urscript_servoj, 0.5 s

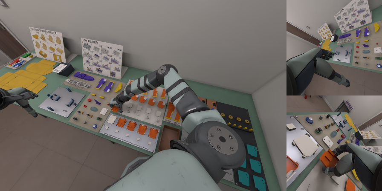R joints 87 22 50 81 14 10 -71, 557 -68 48, 0 1 -100, 77 64 1, 47, tips 13 9 104, 20 69 105, 5 69 105, -8 34 48. L joints 158 28 28 114 39 -9 -16, 520 213 389, 0 0 -100, -100 0 0, 81, tips 13 10 103, 18 -89 104, 3 -89 105, -11 -90 102. Torso joints 830. Base. Head -31 54. Camera 117 -38 750, 50 -30 -81, -52 -85 0
servoj([1.5225, 0.3925, 0.8775, 1.4166, 0.2432, 0.1668, -1.2412]) # right
rq_move(106) # right
set_thumb([0.013, 0.009, 0.104]) # right
set_index([0.020, 0.069, 0.105]) # right
set_middle([0.005, 0.069, 0.105]) # right
set_ring([-0.008, 0.034, 0.048]) # right
servoj([2.7522, 0.4943, 0.4892, 1.9824, 0.6753, -0.1528, -0.2761]) # left
rq_move(0) # left
set_thumb([0.013, 0.010, 0.103]) # left
set_index([0.018, -0.089, 0.104]) # left
set_middle([0.003, -0.089, 0.105]) # left
set_ring([-0.011, -0.090, 0.102]) # left
set_torso([0.830])
set_base([0.000, 0.000, 0.0000])
set_head([-0.5486, 0.9476])

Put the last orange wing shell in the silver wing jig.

servoj([1.4912, 0.2966, 0.9084, 1.5470, 0.2934, 0.3719, -1.1444]) # right
rq_move(152) # right
set_thumb([0.013, 0.025, 0.102]) # right
set_index([0.019, 0.061, 0.105]) # right
set_middle([0.005, 0.061, 0.103]) # right
set_ring([-0.008, 0.035, 0.047]) # right
servoj([2.7537, 0.4933, 0.4898, 1.9793, 0.6761, -0.1573, -0.2770]) # left
set_torso([0.828])
set_base([0.000, 0.000, -0.0001])
